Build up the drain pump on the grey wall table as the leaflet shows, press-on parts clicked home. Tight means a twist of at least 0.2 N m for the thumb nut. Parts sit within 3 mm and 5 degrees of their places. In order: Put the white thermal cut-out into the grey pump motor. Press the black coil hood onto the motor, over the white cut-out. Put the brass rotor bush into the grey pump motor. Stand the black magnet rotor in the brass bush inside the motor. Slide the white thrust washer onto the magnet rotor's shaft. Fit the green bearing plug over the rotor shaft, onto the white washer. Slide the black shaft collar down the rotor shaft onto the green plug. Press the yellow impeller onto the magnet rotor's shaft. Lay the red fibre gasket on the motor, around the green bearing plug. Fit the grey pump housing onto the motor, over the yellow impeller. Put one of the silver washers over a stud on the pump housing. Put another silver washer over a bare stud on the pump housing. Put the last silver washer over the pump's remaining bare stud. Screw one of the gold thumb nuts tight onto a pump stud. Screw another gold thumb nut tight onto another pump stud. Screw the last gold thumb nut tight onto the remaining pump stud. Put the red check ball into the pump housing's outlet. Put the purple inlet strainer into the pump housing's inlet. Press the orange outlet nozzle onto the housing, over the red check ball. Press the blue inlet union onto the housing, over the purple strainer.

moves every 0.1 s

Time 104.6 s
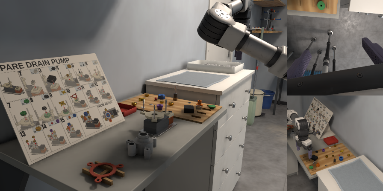C515 R605531531501600500528500596110e558497458

hold
B505501500
B517503500
B533507500
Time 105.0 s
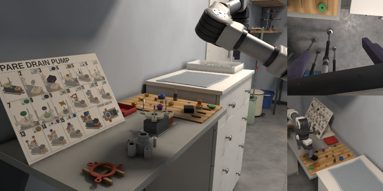C515 R602530532500600500528500596110e555497459

B546509501
B554511501
B555511501
B549510500
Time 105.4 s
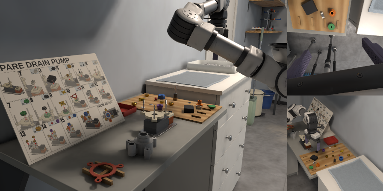C515 R581531533501600500528500596110e534497460

B538507500
B522504500
hold
hold
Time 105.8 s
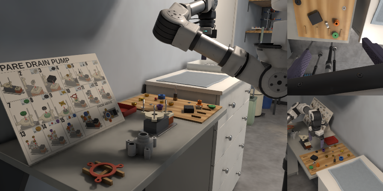C515 R570531534501600500528500596110e522498461

hold
hold
hold
hold
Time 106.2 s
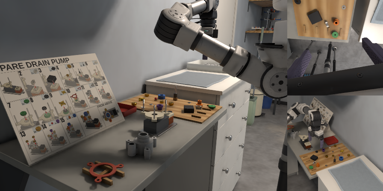C515 R570531534501600500528500596110e523497461

hold
R497505497500500500460
R493512493500499500460
R489522487500498500460
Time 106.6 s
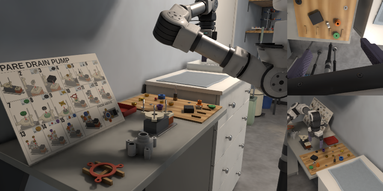C515 R568534532500600500527500596097e522499459

R487531484500496500460
R486540483500495500460
R488545485500494500460
R491545489500495500461
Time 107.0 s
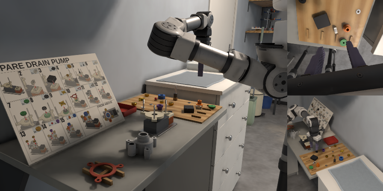C515 R563551526500600500520500598039e517507450

R495541494500495500500
R498531497
R499521499
R499510500
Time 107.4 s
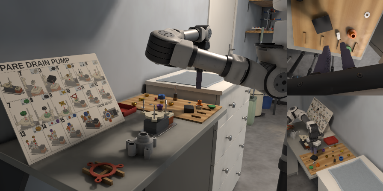C515 R562563524500600500517500599022e515513448

R500503500
hold
hold
R500492500
R501488501
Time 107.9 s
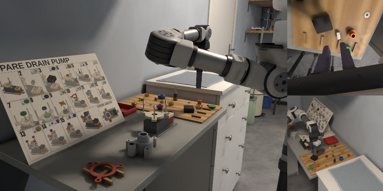C515 R562561524500600500517500599022e515513448

R504502503500502500500
R507523506500503500500
R506538506500504500500
R503542503500504500500
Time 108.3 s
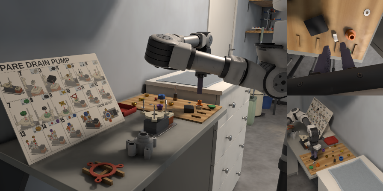C515 R564572527500600500521500598022e515516451

R501535500500503500500
R501523500
R501511500
hold
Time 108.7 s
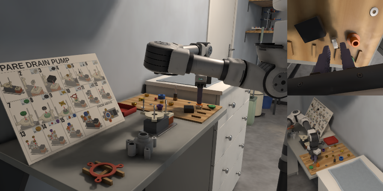C515 R565580527500600499523501597022e514521452

hold
hold
R499507500500499500500
R499514500500497500500
R499516500
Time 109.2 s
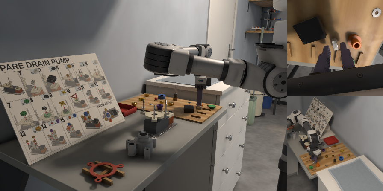C515 R564583527500600500521500598022e514522452

R500512500
R500507500
hold
hold
